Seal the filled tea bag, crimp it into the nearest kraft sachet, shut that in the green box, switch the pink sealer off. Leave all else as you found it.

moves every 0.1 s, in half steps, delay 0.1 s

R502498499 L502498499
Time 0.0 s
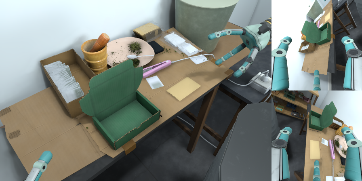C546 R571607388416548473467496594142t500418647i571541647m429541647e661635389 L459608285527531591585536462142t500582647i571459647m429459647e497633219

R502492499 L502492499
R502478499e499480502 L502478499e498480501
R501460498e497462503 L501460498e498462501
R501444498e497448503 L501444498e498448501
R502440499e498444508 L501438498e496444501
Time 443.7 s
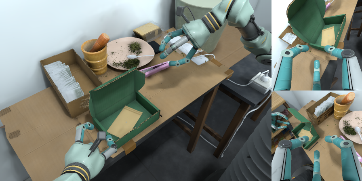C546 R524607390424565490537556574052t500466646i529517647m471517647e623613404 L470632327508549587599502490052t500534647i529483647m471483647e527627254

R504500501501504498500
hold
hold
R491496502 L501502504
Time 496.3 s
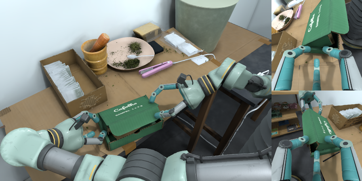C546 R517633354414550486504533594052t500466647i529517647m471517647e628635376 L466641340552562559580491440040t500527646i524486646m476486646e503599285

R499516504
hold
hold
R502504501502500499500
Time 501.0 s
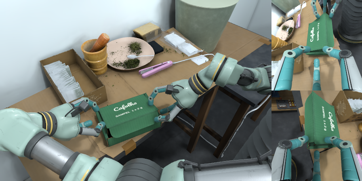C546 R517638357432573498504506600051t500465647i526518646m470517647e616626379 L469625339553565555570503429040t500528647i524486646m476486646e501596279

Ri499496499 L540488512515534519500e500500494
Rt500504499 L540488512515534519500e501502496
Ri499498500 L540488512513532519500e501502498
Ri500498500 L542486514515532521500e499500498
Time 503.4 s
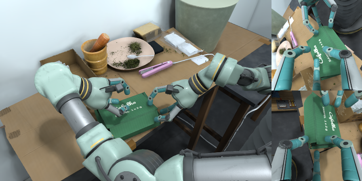C546 R517639357432573498504507600052t500466647i529517647m470517647e616626379 L488624357559572537540514410040t500528647i524486646m476486646e501595284

Rt500500499 L516514565472472481500
L514514565472472481500
Rt500501499 L514514565474474482500
Rt500501500 L517516563473474484500
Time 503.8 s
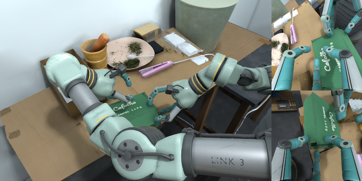C546 R517639357432573498504507600052t500465646i529517647m470517647e616626379 L490627369562571534555492417040t500528647i524486646m476486646e502592296

L518524553477478487500
L519534543482482491500
L517540526490490493500
Rt500502500 L515544513
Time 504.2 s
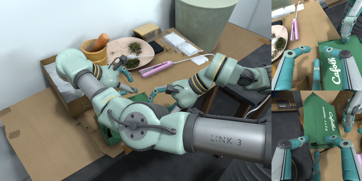C546 R517639357432573498504507600052t500465646i529517647m470517647e616626379 L492633379563570533564476427040t500528647i524486646m476486646e505589309

R502494501 L513534500
R499488502501500498500 L513520491
R499484504 L512508489
R499482504501500496500
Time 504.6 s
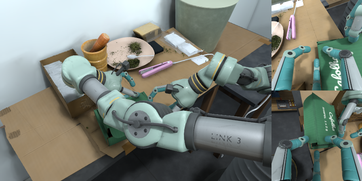C546 R516638357432574498504507600052t500467647i529517647m470517647e616625379 L494639379564570532564475428040t500528647i524486646m476485646e508592312

R498488506
R498496508501504496500 Lm498502501
R497502510 Lm498503501
R497502510502506499500
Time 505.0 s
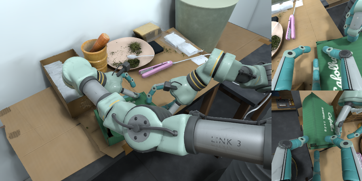C546 R516636358434575499505506600052t500466647i529517647m470517647e614624379 L494639379564570533564475428040t500528647i524486646m477484646e507593310

R497502512502506499500 Lm498504500
R495502511504506499500 Lm497504500
R497502510
R498500506t500503500 Lm497505500
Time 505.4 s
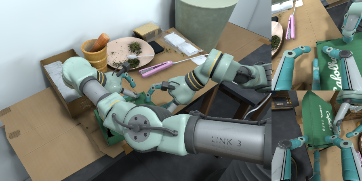C546 R515637359435576502508505600053t500465647i529517647m470517647e613623379 L494639379564570533564475428040t500528647i524486646m477484647e507593310

Lm497505500
Rt500504500 Lm496506500
Rt500504499
hold
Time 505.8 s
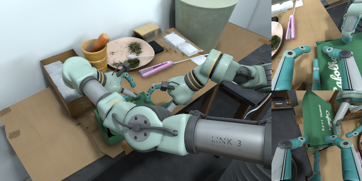C546 R515637360435576502508504600053t500465647i529517647m470517647e613623379 L494639379564570533564475428040t500528647i524486646m476484647e507593310

Rt500504499 Lm496506500
R501498504 Lm496507500
R498498508t500504499
R497500512t500505499
R496500513
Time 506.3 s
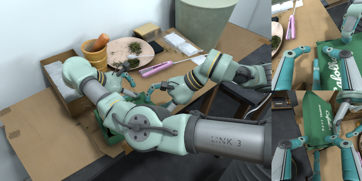C546 R514637360435576502508504600052t500465647i529517647m470517647e613623379 L494639379564570533564475428040t500528647i524486646m476485647e507593310

R496502513 Lm496507500
R499504510 Lm496508500
R500506508
R500506506t500505499
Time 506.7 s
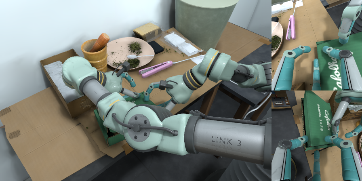C546 R514638361435576502508505600052t500465647i529517647m470517647e613623379 L494639379564570533564475428041t500528647i524486646m476485647e507593310

R500506506
hold
R500502506t500505499 Lm497509499
hold
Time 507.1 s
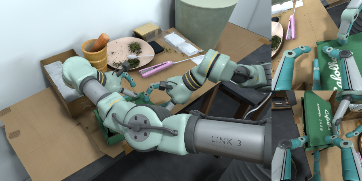C546 R514639361434576501508505600052t500466647i529517647m470517647e613623379 L494639379564570533564475427041t500528647i524486646m476485647e507593310

hold
hold
Rt500506499
hold
R501502504501502498500 Lm496509499
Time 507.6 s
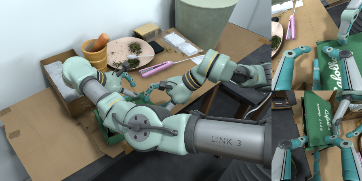C546 R514639361435576501508505600052t500466646i529517647m470517647e613623379 L494639379564570533564475427040t500528647i524486646m476485647e507593310

R501504504499502496500
R501506504498502493500 Lm496510499
R501508504498502493500
R501508502493502494500
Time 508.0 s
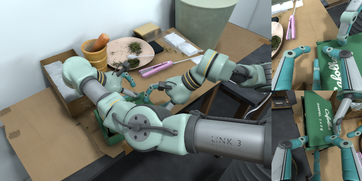C546 R514639361436577501508506600052t500466646i529517647m470517647e612623379 L494639379564570533564475427040t500528647i524486646m475485646e507593310

R503506503489500495500t500505500e497494510
R504506501483498495500 Lm497510500
R504508501481498494500
R504508499481496492500
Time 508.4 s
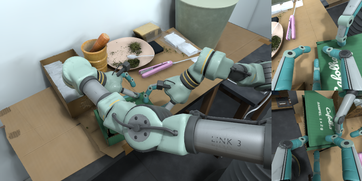C546 R514640361439579495507511599054t500466647i532517647m470517647e612622380 L494639379564570533564475427040t500528647i524486646m475486647e507593310

R504510499481496492500t500505498i495499500
R502508499485496494500i493498500
Rt500506498i492498500 Lm498509499
Rt500506498i491497500
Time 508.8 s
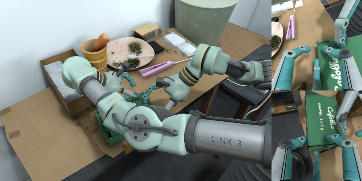C546 R515641360441579486505521598056t500465647i534518647m470517647e612622381 L494639379564570533564475427040t500528647i524486646m475486647e507593310

Ri490497499
Rt500506498
Ri489496499 Lm498508498
R504506499492500498500i488496499 L504498499
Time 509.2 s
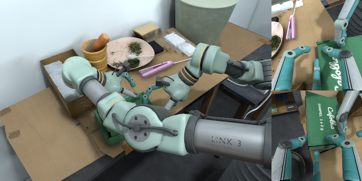C546 R514641360441579485505522597055t500466647i533519647m470517647e612622381 L494639379564570533564475428040t500528647i524486646m475487647e507593310

R505508497488498497500i488495498 L504496501
R507510496485496495500t500507498i487495498 L503494503m498508499
R508510494483494495500i486495497 L501492504
R509510492481496494500t500506498i486495497 L501482502m500505499
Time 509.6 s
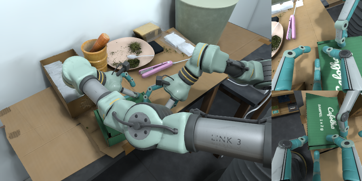C546 R515641360441579481504526596055t500466647i533518648m470517647e613622382 L494639379564570533564475428040t500528647i524486646m474489646e508592311

R509508492483496495500i487496497 L504470501m500504500
R507504492487496496500t500499500i493498498 L505458489505502504500m502498500
R506502493t500495502i495500499 L503452476510508507500m502494501
L500460458517516513500m502493501
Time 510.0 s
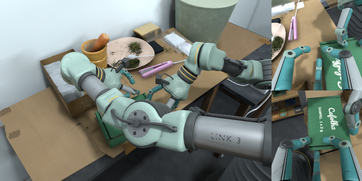C546 R516642358444578472503536593045t500472645i524514645m470517647e613622382 L494635380564570533564476427039t500528647i524486646m474493646e507591310

Ri497501500 L498474451522522517500
Rt500498500i498502500 L499490448526526518500e496528449
Rt500499500i499502500 L497494447528526519500
Ri499502500 L496496449528526517500
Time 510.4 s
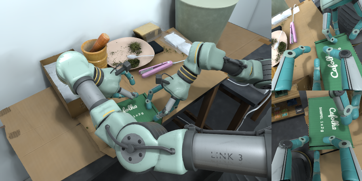C546 R516642358444578471502537593048t500467647i525514646m470517647e613622382 L493630372561572534557491418040t500528647i524486646m476486647e504595299

Ri500503501 L495496446528526519500
Ri501503501 L497496447528526519500
Ri502503501 L497496447528526519500
Ri502504501 L496496449528526519500
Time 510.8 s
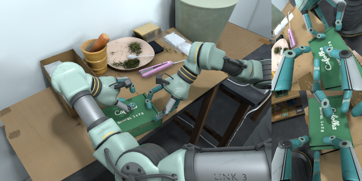C546 R516642358444578471502537593049t500466647i525515646m470517647e613622382 L492630362558572537542513410040t500528647i524486646m476486647e504600288

Ri503504502 L494496448526526518500
Ri503504502 L495504459521522514500
Ri504505502 L498512470516514511500
L503522484509508505500
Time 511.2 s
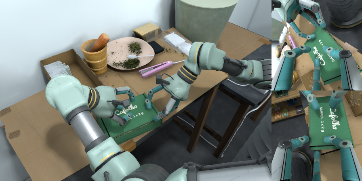C546 R516642358444578471502537593050t500466647i527516646m470517647e613622382 L490630353556572540525531409040t500528647i524486646m476486647e505603279

Ri503505501 L502526492
L502528499
Ri502504501 L502528501
L504526501e512518516
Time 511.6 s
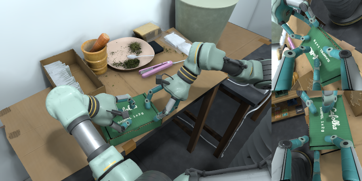C546 R516642358444578471502537593052t500466647i530517647m470517647e613622382 L490635351556572541522536409040t500528647i524486646m476486647e506606278

L502524499
Ri500500499 L502518499
Ri499497499
Lt500502501
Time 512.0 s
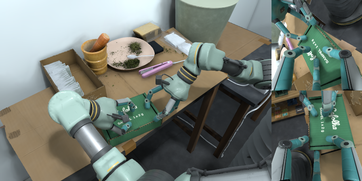C546 R516643358445578470502537593054t500466647i531520647m470517647e613622382 L490639352556572542522536409038t500526646i524486646m477485646e508608279

Lt500503501m497501500
Lt500504501
Lm497502500
Lt500505502m496502501
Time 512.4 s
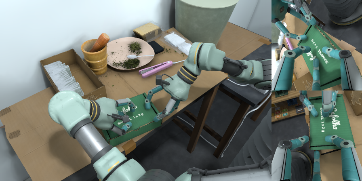C546 R516643358445578470502537593053t500466647i530517647m470517647e613622382 L490639352556572541522535409038t500526646i524486646m477485646e508608280

hold
Lt500505502
hold
Lt500506502m495502501
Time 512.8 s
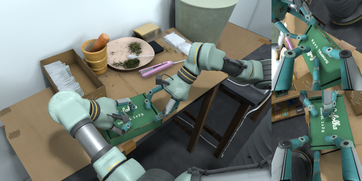C546 R516643358445578470502537593053t500466647i530517647m470517647e613622382 L490639352556572541522535409038t500526646i524486646m477485646e508608280

hold
Lt500506503
Lt500507503m494502502
Lm494502502
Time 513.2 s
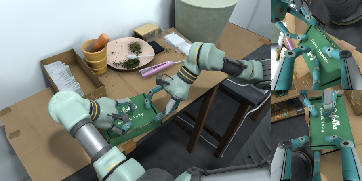C546 R516643358445578470502537593053t500466647i530517647m470517647e613622382 L490639352556572541522536409039t500527646i524486646m477486646e508608280

L504508499
Lt500507502
Lt500507502m493501501
hold
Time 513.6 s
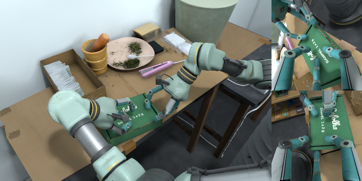C546 R516643358445578470502537593053t500466647i530517647m470517647e613622382 L490639352556572542522536409039t500527647i524486646m477487647e508608280

Lt500508502
hold
Lm493501502
hold
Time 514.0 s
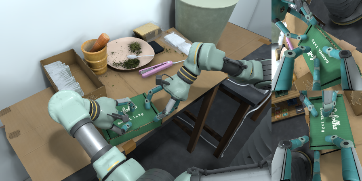C546 R516643358445578470502537593053t500466647i530517647m470517647e613622382 L490639352556572542522536409039t500527646i524486646m477487646e508608280

Lm492500502
Lt500508502
hold
hold
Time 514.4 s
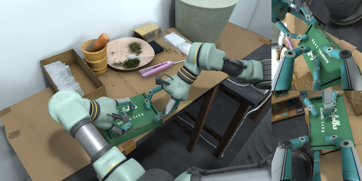C546 R516643358445578470502537593053t500466647i530517647m470517647e613622382 L490639352556572542522536409039t500527646i524486646m477487646e508608280

Lt500509502
Lm491499502
hold
hold
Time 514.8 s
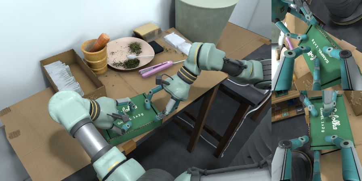C546 R516643358445578470502537593053t500466647i530517647m470517647e613622382 L490639352556572542522536409039t500528646i524486646m477487646e508608280

hold
Lm490499502
hold
Lm490498502
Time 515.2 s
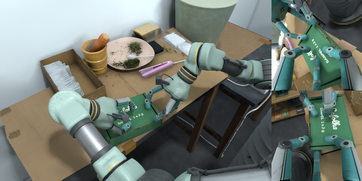C546 R516643358445578470502537593053t500466647i530517647m470517647e613622382 L490639352556572542522536409039t500528646i524486646m477487646e508608280

hold
Lt500510503
hold
Lm489498502
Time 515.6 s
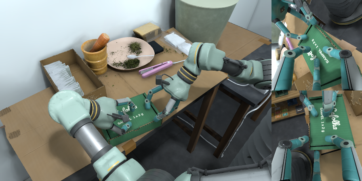C546 R516643358445578470502537593053t500466647i530517647m470517647e613622382 L490639352556572542522536409039t500528646i524486646m477487646e508608280

hold
Lm489497502
hold
hold
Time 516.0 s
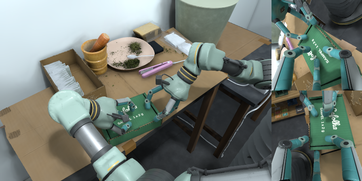C546 R516643358445578470502537593053t500466647i530517647m470517647e613622382 L490639352556572542522536409040t500528647i524486646m476486646e508608280

hold
hold
Lt500509502
Lm490497503
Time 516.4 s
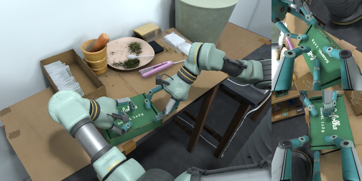C546 R516643358445578470502537593053t500466647i530517647m470517647e613622382 L490639352556572542522536409040t500528647i524486646m476486646e508608280

hold
hold
hold
hold
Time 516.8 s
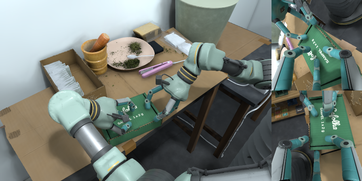C546 R516643358445578470502537593053t500466647i530517647m470517647e613622382 L490639352556572542522536409040t500528646i524486646m476486646e508608280

hold
Lm489497503
hold
hold
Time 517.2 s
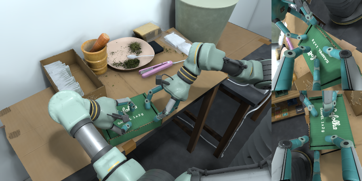C546 R516643358445578470502537593053t500466647i530517647m470517647e613622382 L490639352556572542522536409040t500528646i524486646m476486646e508608279

hold
Lt500508502
hold
hold
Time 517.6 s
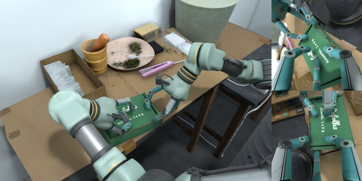C546 R516643358445578470502537593053t500466647i530517647m470517647e613622382 L490639352556572542522536409040t500528646i524486646m476486646e508608279

hold
hold
hold
hold
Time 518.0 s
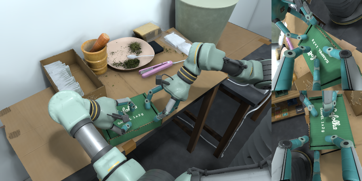C546 R516643358445578470502537593053t500466647i530517647m470517647e613622382 L490639352556572542522536409040t500528646i524486646m476486646e508608279

hold
hold
hold
hold
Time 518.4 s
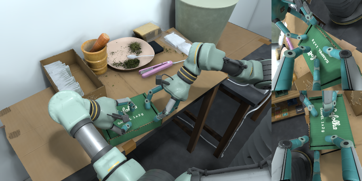C546 R516643358445578470502537593053t500466647i530517647m470517647e613622382 L490639352556572542522536409040t500528646i524486646m476486646e508608279

hold
Lm489497504
hold
Lt500507501
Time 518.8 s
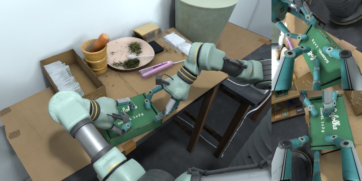C546 R516643358445578470502537593053t500466647i530517647m470517647e613622382 L490639352556572542522536409040t500528646i524486646m476486646e508608279

Lm488496503
hold
Lt500506502
Lm488497503
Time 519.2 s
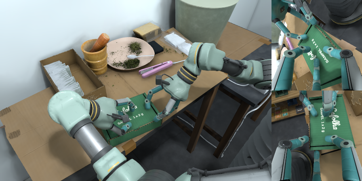C546 R516643358445578470502537593053t500466647i530517647m470517647e613622382 L490639352556572542522536409040t500529646i524486646m476486647e508608279

Lt500505502
hold
hold
Lt500505502m487497502
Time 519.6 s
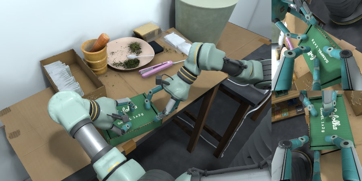C546 R516643358445578470502537593053t500466647i530517647m470517647e613622382 L490639352556572542522536409040t500529646i524486646m476486647e508608279

hold
hold
Lt500505502m487498502
hold
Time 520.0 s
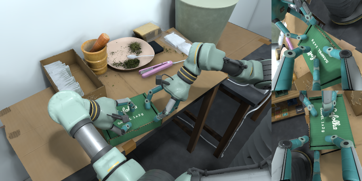C546 R516643358445578470502537593053t500466647i530517647m470517647e613622382 L490639351556572542521536409040t500528646i524486646m476485647e508608279

hold
Lm487499502
hold
hold
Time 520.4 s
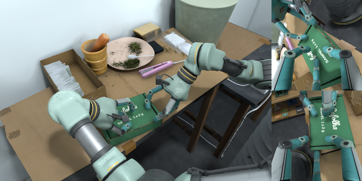C546 R516643358445578470502537593053t500466647i530517647m470517647e613622382 L490639351556572541521536409040t500528646i524486646m476485647e508608279

hold
hold
Lm487500502
hold
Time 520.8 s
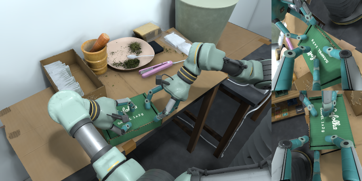C546 R516643358445578470502537593053t500466647i530517647m470517647e613622382 L490639352556572541521536409040t500528646i524486646m476485647e508608280

Lt500504501
hold
hold
Lt500504502m487501502
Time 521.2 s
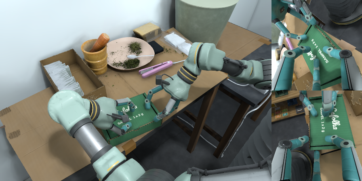C546 R516643358445578470502537593053t500466647i530517647m470517647e613622382 L490639352556572541521536409041t500528646i524486646m476485647e508608280

hold
hold
hold
hold
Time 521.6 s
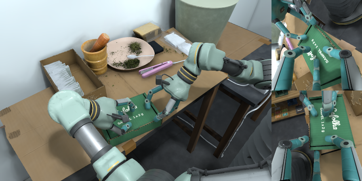C546 R516643358445578470502537593053t500466647i530517647m470517647e613622382 L490639352556572541521536409041t500528647i524486646m475485647e508608280

hold
Lm488502502
hold
hold
